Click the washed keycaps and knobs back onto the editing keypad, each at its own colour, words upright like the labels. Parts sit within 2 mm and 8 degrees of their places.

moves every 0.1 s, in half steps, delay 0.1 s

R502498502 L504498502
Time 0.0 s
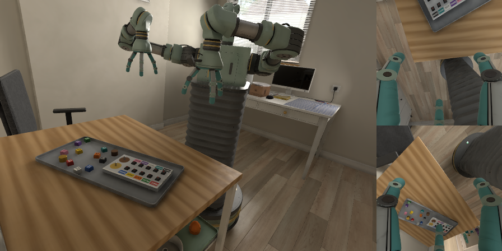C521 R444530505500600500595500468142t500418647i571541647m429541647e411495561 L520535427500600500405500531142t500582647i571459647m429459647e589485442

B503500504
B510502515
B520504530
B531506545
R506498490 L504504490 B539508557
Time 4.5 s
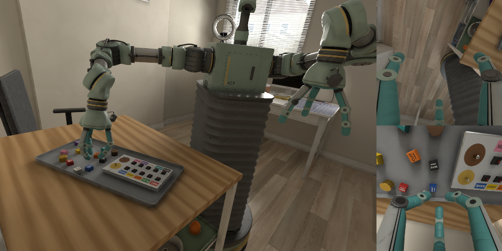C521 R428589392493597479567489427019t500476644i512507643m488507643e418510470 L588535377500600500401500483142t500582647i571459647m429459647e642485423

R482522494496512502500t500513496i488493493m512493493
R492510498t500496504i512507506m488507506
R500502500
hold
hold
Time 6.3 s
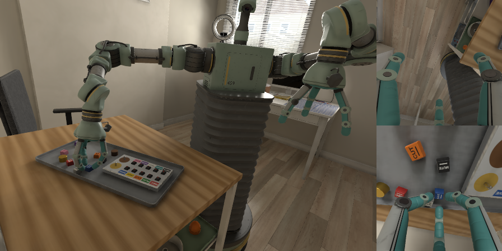C521 R426597390494597477572488432028t500478647i519511647m481511647e419511468 L588535377500600500401500483142t500582647i571459647m429459647e642485423

R502498502
Rt500504500i496498500m504498500
Rt500505500
R502498502t500505500i495497500m505497500
Rt500503499i496498498m504498498
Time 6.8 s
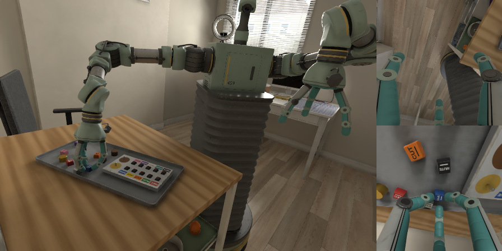C521 R426597390494597477572488432021t500482647i516509647m484509647e419511468 L588535377500600500401500483142t500582647i571459647m429459647e642485423

Rt500504498i494496497m505497497
hold
Rt500505498m504498499
Ri496495498
hold
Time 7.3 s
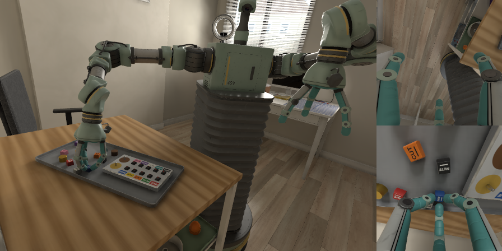C521 R426598390494597477572488432014t500483646i514510646m490506644e419511468 L588535377500600500401500483142t500582647i571459647m429459647e642485423

hold
R514470502500482500500
R528446503500464500500
R548426503500436500500
R562428504500416500500
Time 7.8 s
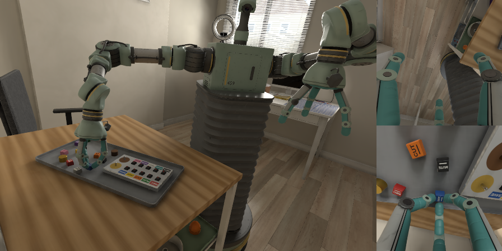C521 R429592390497597476581488442013t500483646i514510646m491505644e418510471 L588535377500600500401500483142t500582647i571459647m429459647e642485423

R574450504500402500500
R578474506500396500500
R578492506500394500500
R578496506500394498500i496494498
R576498506500396498500
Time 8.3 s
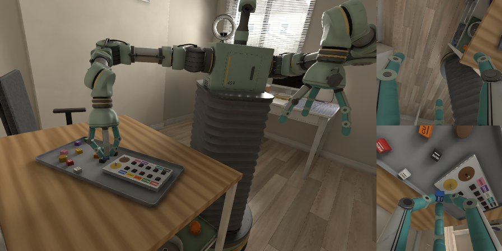C521 R446584391514597481598488514013t500483646i514510646m491505644e419510468 L588535377500600500401500483142t500582647i571459647m429459647e642485423

R574498506500400498500
R562502506500416500500e515502454 Le494502498
R546506507500436500500
R524506505498464500500
R510506504500484500500
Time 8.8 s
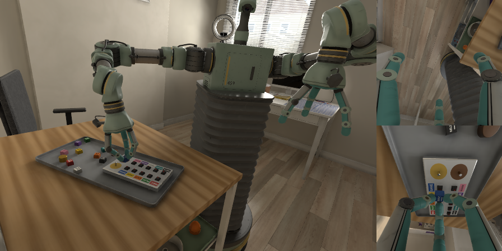C521 R460586392524597494570487571013t500483646i514509647m491505644e421511460 L588536377500600500401500483142t500582647i571459647m429459647e642485423

R502504504
hold
hold
Ri496493497
hold
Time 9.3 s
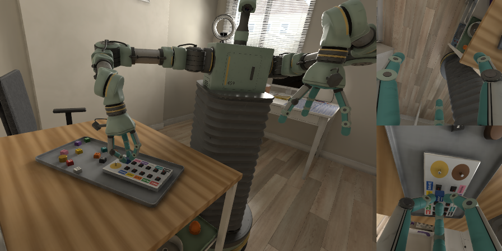C521 R460587393524597495567487573013t500483646i514509647m491505644e421511459 L588535377500600500401500483142t500582647i571459647m429459647e642485423

R502498502
R502508502498502500500t500503499i496494497m499500500
R500520500498504500500
R500522500i497495498
R500516502
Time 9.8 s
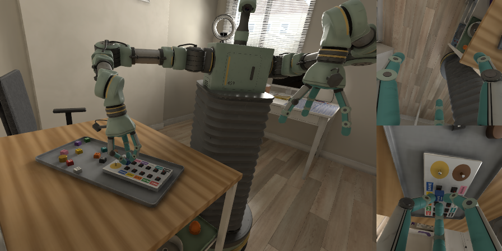C521 R460589392524597494568488572014t500483647i514508647m491505644e421511459 L588535377500600500401500483142t500582647i571459647m429459647e642485423

R502510502
R502508502t500503499i498496498
Rt500501499i499499499
Rt500499500i501500500
R500498502t500498500i502501500m498501500
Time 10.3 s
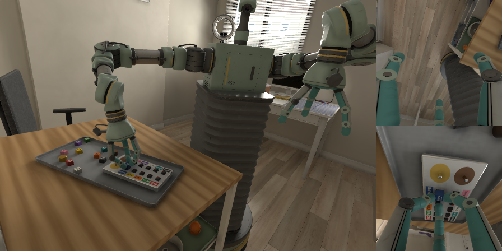C521 R460592392524597494568488572015t500482647i515509647m490505644e422512458 L588535377500600500401500483142t500582647i571459647m429459647e642485423

Rt500497500i503501500m496502500
Rt500495500i504502500m495503500
Ri504502500m493504501
Rm494504502
Rm495503502
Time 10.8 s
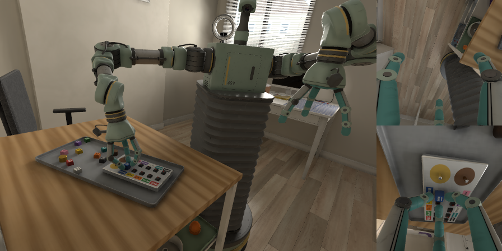C521 R460592392524597494568488572027t500477647i519511647m484509645e422512458 L588535377500600500401500483142t500582647i571459647m429459647e642485423

hold
Rm498501501
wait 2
R502482502500500504500
R502470502502500508500t500505500i496498500m504498500
R502466502504500514500i495497500
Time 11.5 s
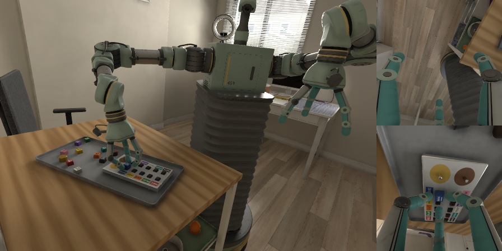C521 R460591392523597494568488572031t500476647i520512647m480511647e422511458 L588535377500600500401500483142t500582647i571459647m429459647e642485423

R502476504505500520500t500505500m505498500
R500488504507500526500t500505500i495497500m505497500
R498496504507502526500t500505500i495497500m504497500
R498504502507500524500t500505500i495497500m505497500
R498506502504500518500t500505500i495497500m505497500
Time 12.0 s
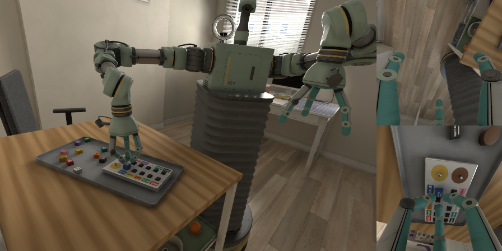C521 R459588392507600498570496571014t500485647i513507647m487507647e423511454 L588535377500600500401500483142t500582647i571459647m429459647e642485423

R500508502502500512500t500505500i495497500m505497500
R502506504t500505500i495497500m505497500
R502510504t500505500i495497500m505497500
R502514504t500505500i495497500m504498500
R502522502t500505497i493496496m506496496
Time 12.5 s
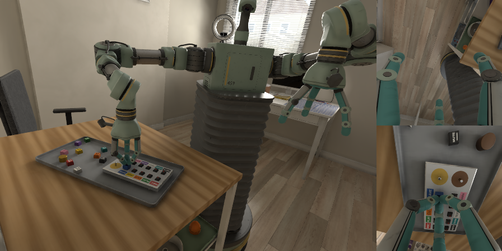C521 R459590393500600500570500571000t500492647i507504648m493504648e424511451 L588535377500600500401500483142t500582647i571459647m429459647e642485423

R500530502t500507496i491495495m509495495
R500530502t500512493i485492490m515492490
Rt500515492i481490488m519490488 L498500498
hold
hold
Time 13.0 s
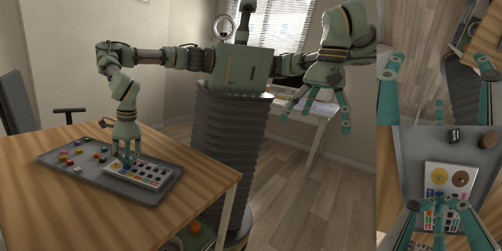C521 R459591393500600499570501571000t500493646i506503646m495503646e425512451 L589535378500600500401500483142t500582647i571459647m429459647e641485423

hold
R498502504t500518489i477487483m523486483
R494480506502498500500t500524484i470483475m529483475
R476468517500494496500t500515490i479489484m520488484
R457462531498488490500t500498497i498499495m501499495
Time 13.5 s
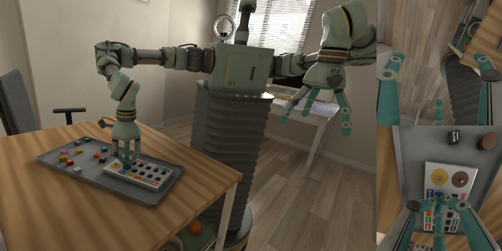C521 R458589393500600500569500572000t500494646i505503646m495503646e424511453 L588536376500600501401500483142t500582647i571459647m429459647e641485423

R423472556496478484500t500485500i512508500m487507500
R398486573495470478500t500485501i514509501m486508501
R378508581497466474500
R378528579499466474500
R396534565499472478500
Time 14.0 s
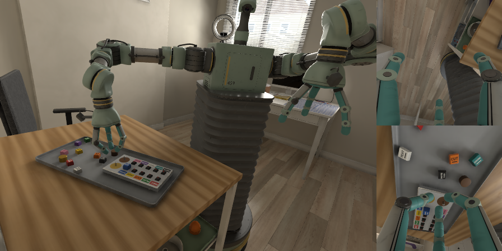C521 R436588408517599500552491585028t500478646i519511647m481510647e417510475 L588535378500600500401500483142t500582647i571459647m429459647e642485423

R423528548500478484500
R459516529m500501500
R484508514
R498502506500498500500
hold
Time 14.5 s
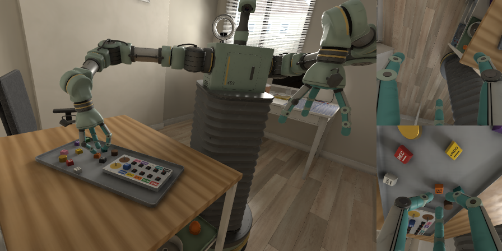C521 R426593414524597502543488590029t500477647i520511647m481511647e417509479 L588535377500600500401500483142t500582647i571459647m429459647e642485423

hold
hold
R502510502
R502524502
R502528502498498500500
R500522502
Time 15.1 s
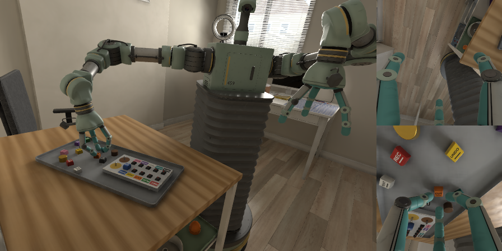C521 R426596414524597502542487590029t500477647i520511647m481511647e417510477 L588535377500600500401500483142t500582647i571459647m429459647e642485423

R500510502
hold
hold
Rt500504500i496498500m504498500
Rt500505500i496497500m504497500
R502498502t500505500i495497500m504497500
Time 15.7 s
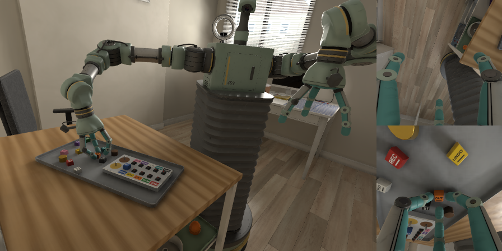C521 R426598414524597502542488590026t500479647i518511647m482510647e417510477 L588535377500600500401500483142t500582647i571459647m429459647e642485423

Rt500501499i498499499m502499499
Rt500504498i494496497m505497497
hold
hold
Ri497496498
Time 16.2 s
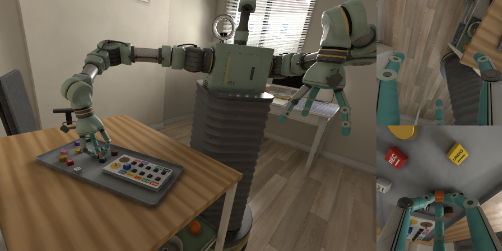C521 R426598414524597502542488590017t500482646i514510646m488507644e417510477 L588535377500600500401500483142t500582647i571459647m429459647e642485423

hold
Rm501500500
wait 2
R500472502
R504446500500498500500
R524426491500486500500
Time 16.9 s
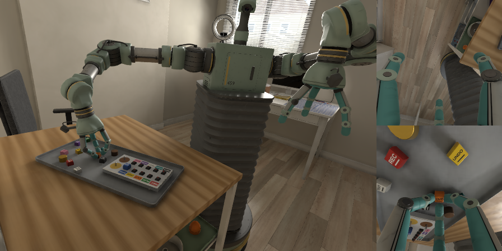C521 R426596414524597502542488590016t500482646i514510646m490506644e417509478 L588535377500600500401500483142t500582647i571459647m429459647e642485423

R551428479500468500500i498495498
R587450458500442500500
R616476441500420500500
R634492430502406500500e533512369
R640498428500402500500e544508357
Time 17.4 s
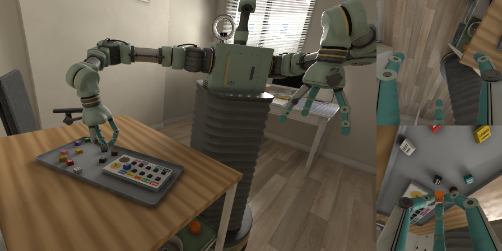C521 R441585406522597510505488599016t500482646i515509646m490506644e420510465 L588535377500600500401500483142t500582647i571459647m429459647e642485423

R640496430500402500500e558502354
R632498434498406500500e568500360
R611502445500422500500
R583510460500442500500
R547512479500468500500
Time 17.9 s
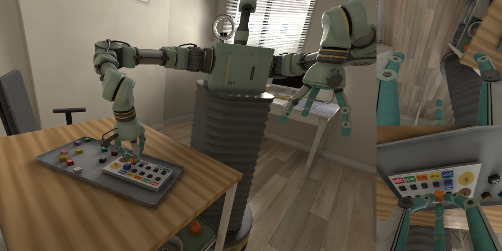C521 R469586391510597523440488579016t500482646i515509646m490506644e433511437 L588535377500600500401500483142t500582647i571459647m429459647e642485423

R520510491498486500500
hold
hold
hold
hold
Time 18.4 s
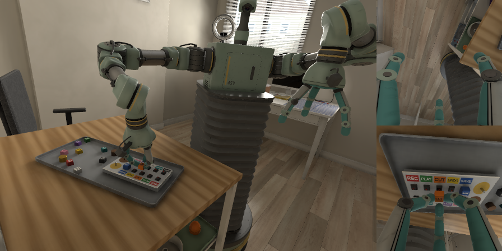C521 R473588389507597523432488573016t500482646i515509646m490506644e434511434 L588535377500600500401500483142t500582647i571459647m429459647e642485423

R502506502500506500500
R500516502500510500500i498495499
R500520502i499496499m499500501
R500516502
R502510502
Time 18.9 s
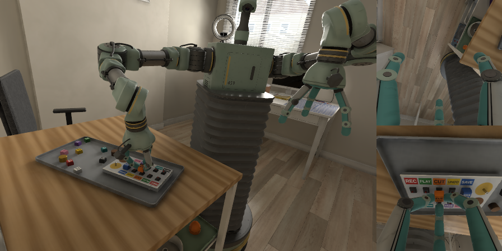C521 R473591389509597523436488576017t500482646i516509646m489506644e435513434 L588535377500600500401500483142t500582647i571459647m429459647e642485423

R502508502t500502499i498497499
Rt500501500i499499500
Rt500499500i501500500
Rt500498500i502501500m498501500
Rt500497500i503501500m497502500
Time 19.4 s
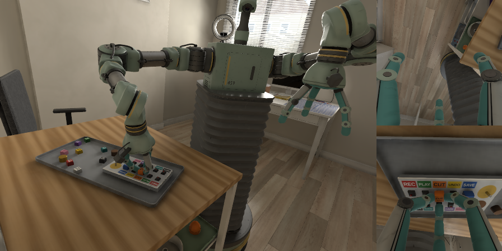C521 R473593389509597523436488576018t500481646i517509647m488506645e435513434 L588535377500600500401500483142t500582647i571459647m429459647e642485423

Rt500497500
R502498504m497502500
Ri501501500m496502501
Rm496502501
Rm497502501
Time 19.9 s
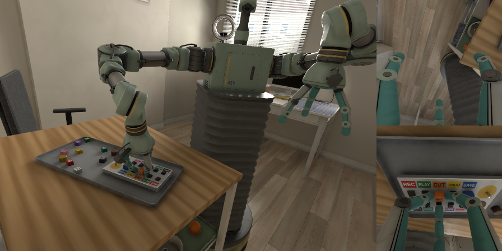C521 R473593389509597523436488576026t500478646i519511647m484509645e435513434 L588535377500600500401500483142t500582647i571459647m429459647e642485423

Rm498502501
Rm498501501
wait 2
R502480502498500502500
R502464502494500502500t500503500i496498500m503498500
R502462500486500504500t500504500i495498500m504498500
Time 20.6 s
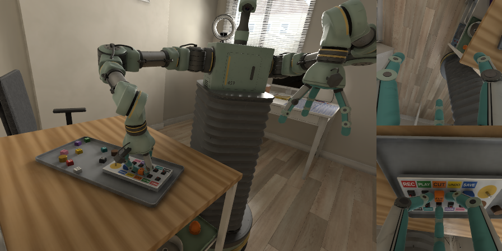C521 R473592389508597522436488576028t500478646i519511647m481511647e434512435 L588535377500600500401500483142t500582647i571459647m429459647e642485423

R500472502480500507500i495497500m504498500
R500488500476500509500t500504501i495497500m504498500
R500496498474500509500t500504501i495497500m504498500
R500502496478500509500t500505500i495497500m504497500
R500506498482500506500t500506500i495497500m505497500
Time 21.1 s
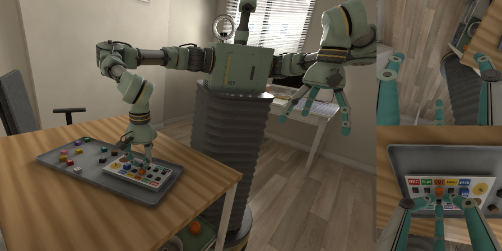C521 R473588388503600506436497577014t500485647i512507647m487508647e431511440 L588535377500600500401500483142t500582647i571459647m429459647e642485423

R502506500t500506500i495497500m505497500
R502508502t500505500i495497500m505497500
R502510502498500500500t500506500i495497500m505497500
R502514502i496498499m505497499
R502520504t500505498i494496497m506497497
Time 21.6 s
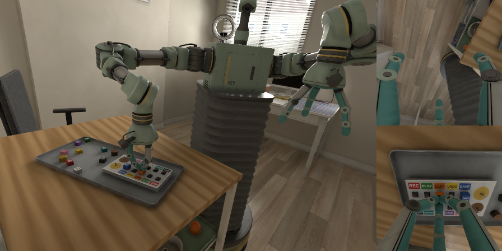C521 R473590387501600500436500577000t500492648i506504648m492504648e430512441 L588535377500600500401500483142t500582647i571459647m429459647e642485423

R500530504t500510494i487492492m512493492
R500532504t500514492i482489488m517490489
Rt500515492i482488488m518489488
Rt500514492
hold
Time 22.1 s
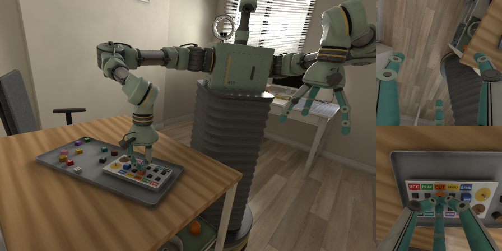C521 R473591387501600499436501577000t500494647i504504647m493504646e430513440 L589535378500600500401500483142t500582647i571459647m429459647e641485422

hold
R498502506t500518489i477485483m523487483
R496480506502502500500t500524484i471481474m530483475
R476468513502514500500t500515489i480487483m521488483
R453462521500528500500t500497497i499498495m502499495
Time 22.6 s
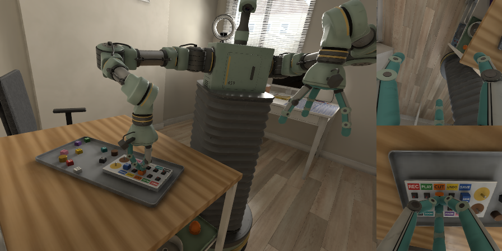C521 R472589387500600500438500578000t500494646i504504647m494503646e430512441 L588536376500600501401500483142t500582647i571459647m429459647e642485423

R415472538500548500500t500485500i513507500m488507500
R385486547500564500500t500485501i514508501m487509501
R363494552500576500500
R355498550500580500500
R355498550500580502500
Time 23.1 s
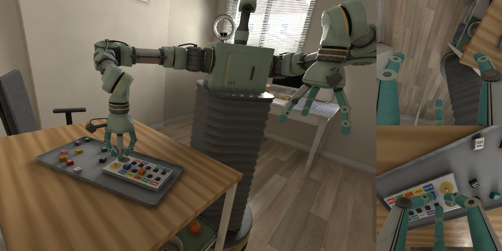C521 R446586396501600500481500598027t500478647i518511647m481511646e421510461 L588535377500600500401500483142t500582647i571459647m429459647e642485423

R355498550500580502500
R353496552500580502500
R353498552500582500500
R353514550500580500500e495502538
R359530548500576500500e496508518
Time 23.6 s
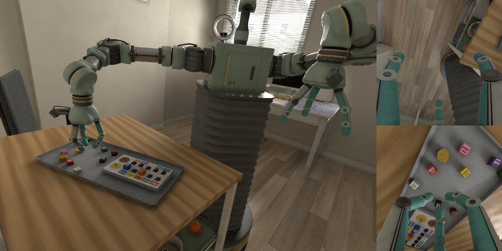C521 R413587407501600500543500590029t500478647i519511647m481511646e417509476 L588535377500600500401500483142t500582647i571459647m429459647e642485423

R383534539500564502500
R413526530500548502500
R450516517500528502500
R480508511
R498502504
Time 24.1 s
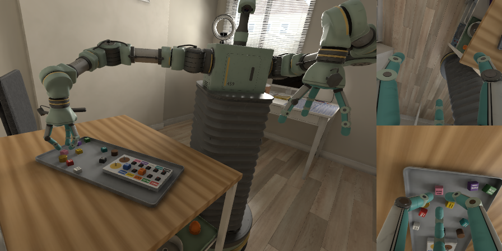C521 R395593413501600500571499570029t500478647i519511647m481511646e417510476 L588535377500600500401500483142t500582647i571459647m429459647e642485423

hold
hold
R502512502
R504524502
R504528502
R504520500
